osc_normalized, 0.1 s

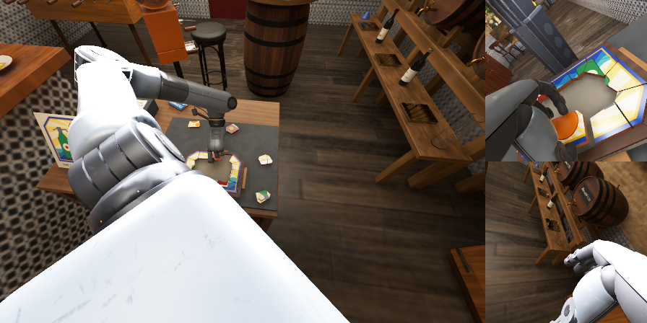R 561 -232 1346, 0 0 -100, 100 0 0, 96, tips 17 -13 122, 29 106 123, 6 107 125, -18 107 121. L 313 454 872, -1 0 -100, 67 74 -1, 25, tips 17 -18 108, 27 -75 109, 6 -44 63, -14 -42 56. Base. Head 47 57. Camera 98 51 1513, 37 40 -84, 73 -68 0

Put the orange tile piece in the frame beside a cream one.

[0.000, 0.000, 0.000, 0.000, 0.000, 0.000, -1.00, 0.000, 0.000, 0.000, 0.000, 0.000, 0.000, 0.000, 0.000, 0.000, 0.000, 0.000, 0.000, -0.004, -0.003, -0.008, 0.030, 0.030, 0.002, 0.78, 0.000, 0.000, 0.000, 0.000, 0.000, 0.000, 0.000, 0.000, 0.000, 0.000, 0.000, 0.000, 0.000, 0.000, 0.000, 0.000, 0.000]
